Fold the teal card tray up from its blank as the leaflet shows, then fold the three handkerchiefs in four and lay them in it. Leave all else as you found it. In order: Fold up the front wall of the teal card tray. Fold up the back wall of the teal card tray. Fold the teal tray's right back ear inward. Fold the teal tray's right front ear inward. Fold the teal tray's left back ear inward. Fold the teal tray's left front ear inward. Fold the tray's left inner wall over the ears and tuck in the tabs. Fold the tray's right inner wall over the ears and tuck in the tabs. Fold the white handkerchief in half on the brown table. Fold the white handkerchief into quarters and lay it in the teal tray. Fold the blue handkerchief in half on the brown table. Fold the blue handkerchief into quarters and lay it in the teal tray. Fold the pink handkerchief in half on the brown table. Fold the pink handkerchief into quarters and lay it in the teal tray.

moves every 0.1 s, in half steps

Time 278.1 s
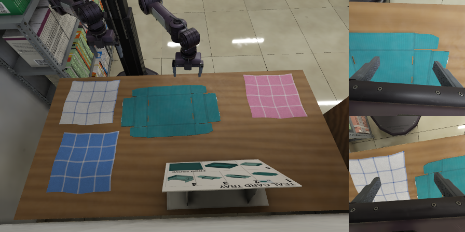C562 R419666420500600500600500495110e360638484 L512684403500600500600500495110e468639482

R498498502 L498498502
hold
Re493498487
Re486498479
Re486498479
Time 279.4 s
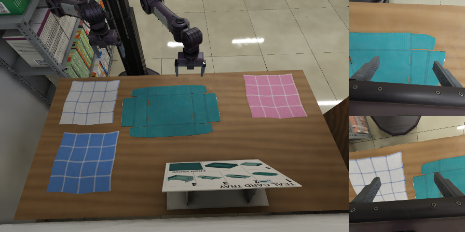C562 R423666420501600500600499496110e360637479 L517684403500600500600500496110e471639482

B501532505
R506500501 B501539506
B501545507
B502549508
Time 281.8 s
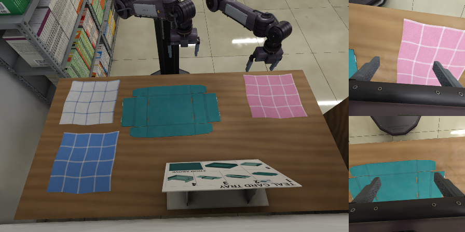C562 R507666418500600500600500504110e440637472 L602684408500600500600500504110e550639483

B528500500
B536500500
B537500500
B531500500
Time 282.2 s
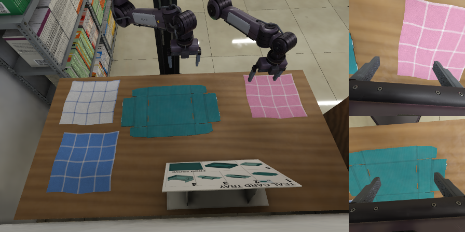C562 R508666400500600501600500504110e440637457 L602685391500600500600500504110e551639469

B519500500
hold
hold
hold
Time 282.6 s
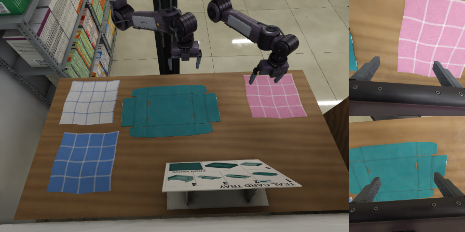C562 R508666400500600500600500504110e440637453 L602684391500600500600500504110e550639465

hold
hold
hold
hold
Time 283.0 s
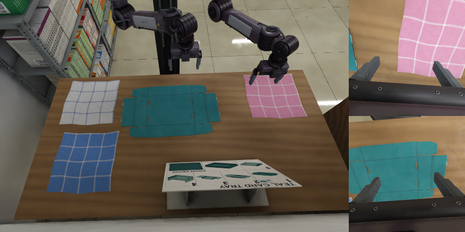C562 R508666398500600500600500504110e441637453 L602685389500600500600500504110e551639464

hold
hold
hold
R498502500 L498500500
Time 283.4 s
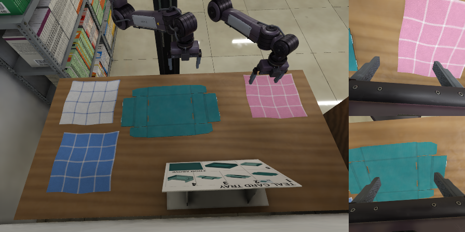C562 R508666399500600500600500504110e440637453 L602684390500600500600500504110e551639464

R498514498e504512498 L500512498e504512496
R498528500e504530498 L498528500e504530498
R498538502e502540498 L498538502e502540498
R498538502e504540498 L498536502e502540498
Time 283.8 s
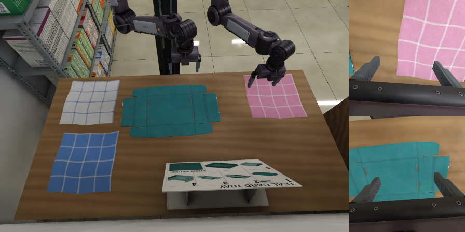C562 R508673399500600500600500504110e440642453 L602691390500600500600500504110e551644464

R498528502e504534498 L498528502e502534496
R498512502 L498512502
hold
hold
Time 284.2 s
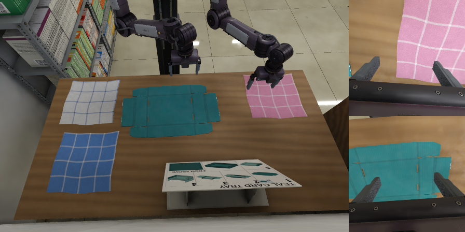C562 R508676399500600500600500504110e441647452 L602694389500600500600500504110e551649464

hold
hold
R478512502500498500500 L486502501
R458528504500496500500 L474504498
R438540504500492500500 L461504496
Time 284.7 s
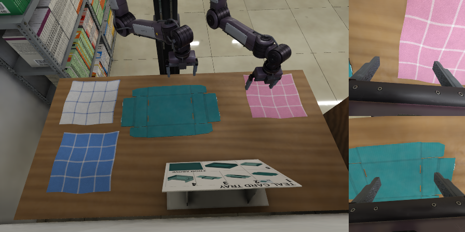C562 R504679399500600500600500505110e437648455 L600695389500600500600500504110e550649465

R424548503500492500500 L453506494
R420552504500492500500 L451508495
R424550503500490500500 L453508494
R434546502498490500500 L453510494
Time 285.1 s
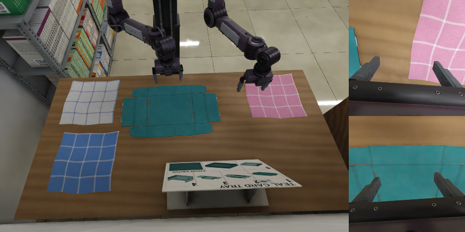C562 R487690399500600501599500512110e428650466 L590697388500600500600500504110e548649468

R442540501498490500500 L451510495
R454536502500492500500 L451508493
R466530503500490500500 L453508492
R482524502500484500500 L453508494
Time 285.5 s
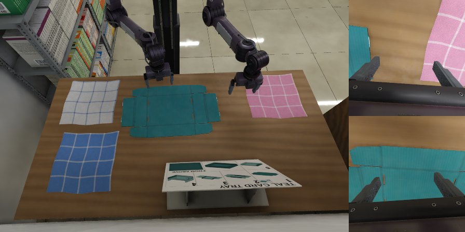C562 R478698399500600500598500519110e426649474 L580699386500600500600500504110e546649470

R492520501498478500500 L451508495
R498516502498474500500 L453508494
R498514502500472502500 L453508494
R498514502500470502500 L451510495
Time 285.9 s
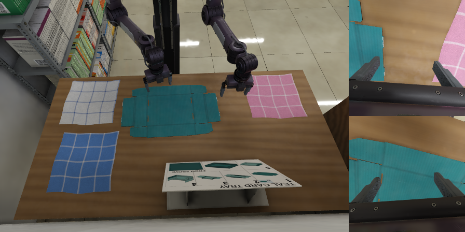C562 R476702400500600500592500538110e426649475 L569701384500600500600500504110e545650472

R498514500498470500500 L451510493
R500514502498470500500 L453508494
R500514502500470500500 L453508494
R498514502500470500500 L451508495
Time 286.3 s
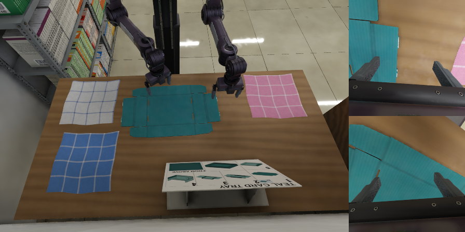C562 R476706399499600499581501559110e426649475 L558704383500600500600500504110e544650472

R498512502500470500500 L451508493
R498510502498470500500 L453508492
R500510502498470500500 L453508494
R498510504500470500500 L453508494
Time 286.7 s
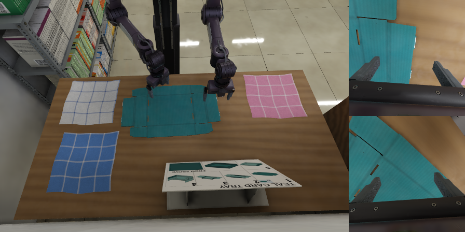C562 R476709399499600498565502576110e426649476 L548706381500600500600500504110e544650471

R498508502500470500500 L453508494
R500508502500470500500 L451508493
R500508502498472500500 L453508492
R500506502498472500500 L453508494
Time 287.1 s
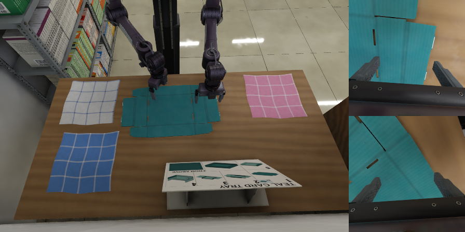C562 R476711400500600498546502589110e425649475 L537708379500600500600500504110e543649469

R498506504500470500500 L451508495
R498506504500470500500 L451508495
R500504504500470500500 L453508494
R500502502498470500500 L455510494
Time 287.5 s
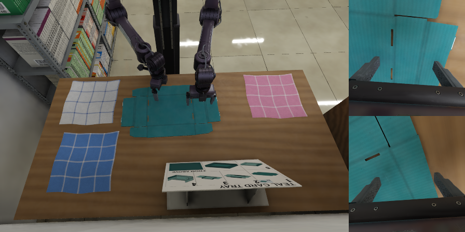C562 R476712400500600498524502597110e425649475 L527710378500600500600500504110e541649466

R500502504498470500500 L455508494500502500500
R498502504500472500500 L457506494
R498500504500476500500 L461506496
R500500504500482500500 L470506497e482498484
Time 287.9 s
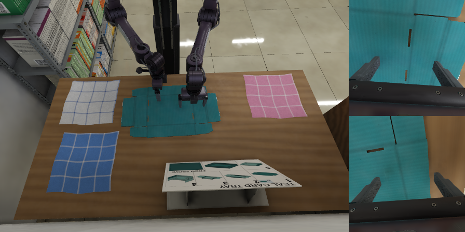C562 R476713400500600497502503600110e424649475 L517712376500600500600500503110e539649463

R500500504500488500500 L480504498e485498485
R500500502500494500500 L488500501
hold
R500498502
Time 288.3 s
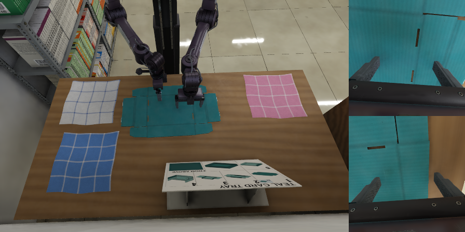C562 R476713401501600497496503600110e424649475 L514713376500600500600500503110e537648462

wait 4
R500498502 L500498502
hold
hold
R500508504 L500508502
R500518504 L500516502
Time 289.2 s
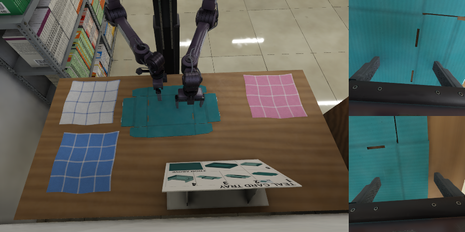C562 R476713401501600497497503600110e424649475 L515714376500600500600500503110e537648462

R498520502 L500520502
R500518502 L500518502
R500510502 L500510502
hold
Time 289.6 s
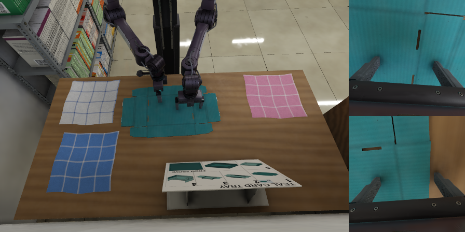C562 R476717401500600497497503600110e423649474 L515718376500600500600500503110e535648462

R500500502
hold
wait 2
L500502502
L500508502
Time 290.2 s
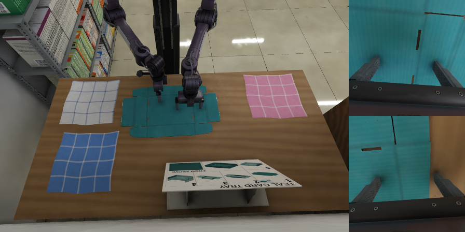C562 R476718401500600497497503600110e423649474 L515718376500600500600500503110e535648462

L500512502
L500514502
hold
hold
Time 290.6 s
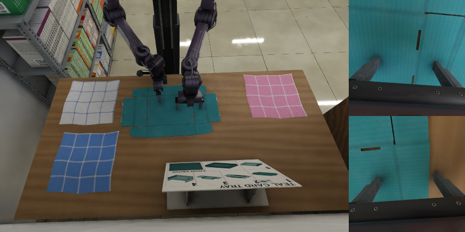C562 R476717401500600497497503600110e423649474 L515718376500600500600500503110e535648461

hold
L500512502
hold
hold
L500510502
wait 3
R500500500
R500502500
R500504500
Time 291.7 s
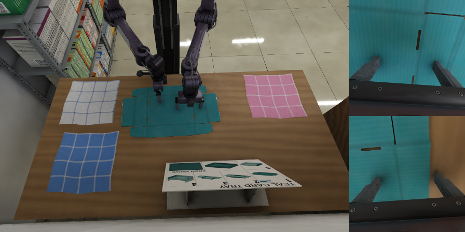C562 R476718401501600497497503600110e423649474 L515718376500600500600500503110e535648461

hold
R500502500
R500504502
R500500500
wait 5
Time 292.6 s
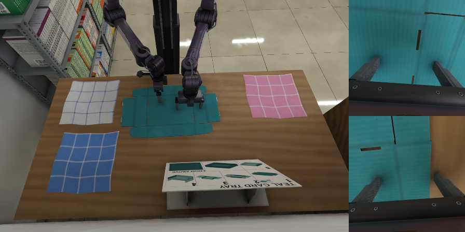C562 R476718401500600497497503600110e423649473 L515718376500600500600500503110e535648461

R500500498
R500500496 L500512502
R501500494
R501500492
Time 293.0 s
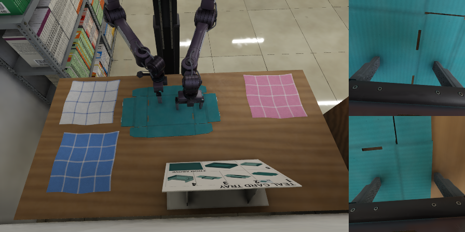C562 R476718400500600497497503600110e424649473 L515718376500600500600500503110e535648461

hold
R500500496
R500500496
R502500496
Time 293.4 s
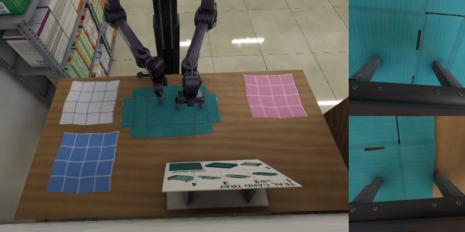C562 R476718399500600497497503600110e424650472 L515718376500600500600500503110e535648461

hold
R500500496498500500500
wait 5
R502498498
R502496496
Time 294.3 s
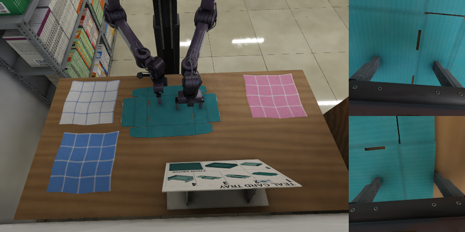C562 R476718399500600497497503600110e424650472 L515718376500600500600500503110e535648461

R502494496
R502492498
R502488498
R502486496
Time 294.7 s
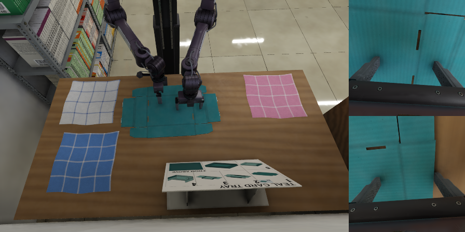C562 R476717399500600497496503600110e424650472 L514718375500600500600500504110e535648461

R502484496
R500482496
R500484498
R500484496
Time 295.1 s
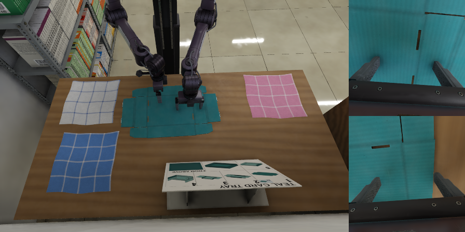C562 R476713398500600497497503600110e425650472 L514718375500600500600500504110e535648461

R500484496
R501486494
R501488494
R499488494
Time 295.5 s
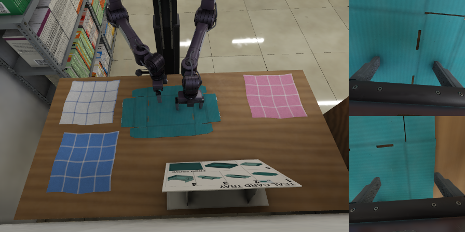C562 R476710396500600497497503600110e427650472 L514718375500600500600500504110e535648461

hold
hold
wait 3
L500514504
L500516504
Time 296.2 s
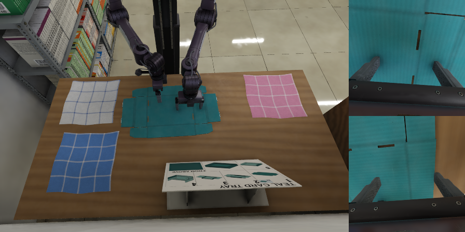C562 R476709396500600497497503600110e427650472 L514718375500600500600500504110e535648461

L500520504
hold
hold
hold
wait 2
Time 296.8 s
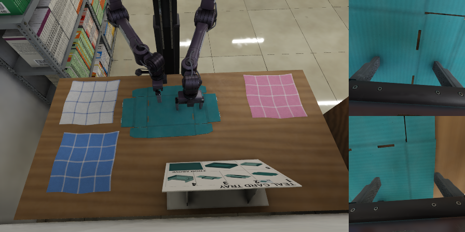C562 R476710396500600497497503600110e427650472 L514718375500600500600500504110e535648461

R502504504
R503508510
R503514514
R503516516
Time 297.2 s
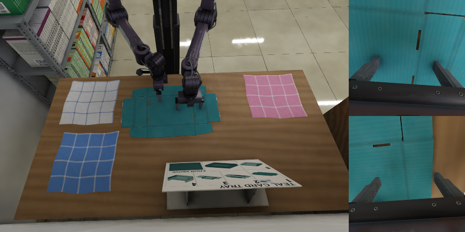C562 R477712398500600497497503600110e426650473 L514718375500600500600500504110e535648461

R503518514
R503520508
R502520504
R502518502500498500500
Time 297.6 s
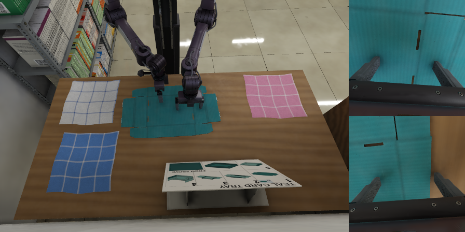C562 R478716400500600497496503600110e424650472 L514718375500600500600500504110e535648461

R502514500
R502510500
hold
R500502500
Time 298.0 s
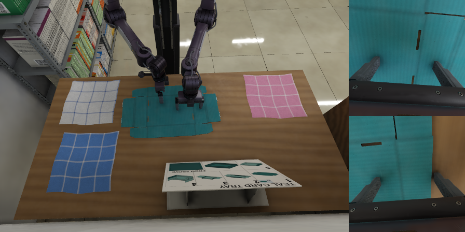C562 R478718400500600497496503600110e424650471 L514718375500600500600500504110e535648461

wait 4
R502500498
hold
hold
hold
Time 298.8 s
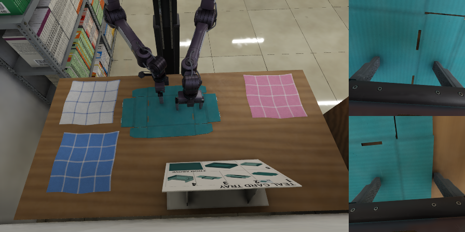C562 R478718400500600497496503600110e424650471 L514718375500600500600500504110e535648461

R500500496
R499500492
R499500490
R501502492
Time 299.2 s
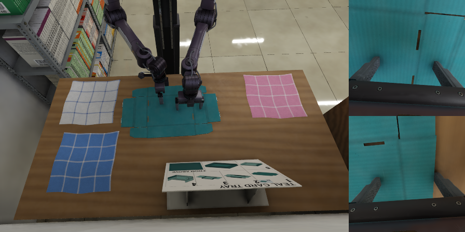C562 R478718399500600497496503600110e425650471 L514718375500600500600500504110e535648461

R501500492
R501500490
L500522504
R501500490
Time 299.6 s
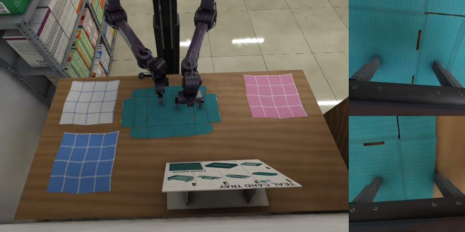C562 R478718398500600497495503600110e425650470 L514718375500600499600500504110e535648461

R501500490
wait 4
R501498490
hold
R501496490
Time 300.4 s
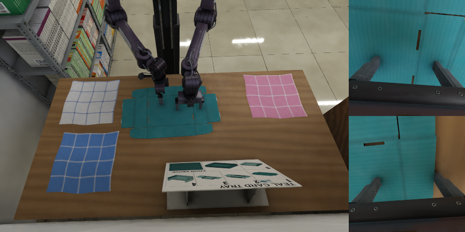C562 R478718398500600498495502600110e425650470 L514718375500600499600500504110e535648461

R503494490
R503492492 L501522508
R503490492
R503490492
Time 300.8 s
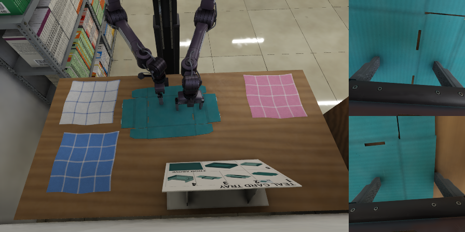C562 R477717398500600498495502600110e426650470 L514718375500600499600500505110e535648461

R503488492
R503486490
R503486490
R503486490
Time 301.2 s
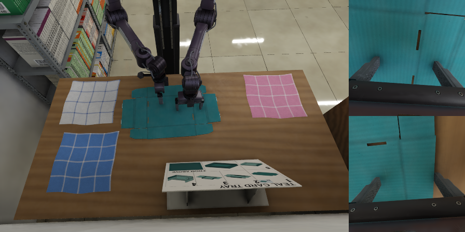C562 R477715397500600498495502600110e426650470 L514718375500600499600500505110e535648461

R505486491
R505486489
R505486489
hold
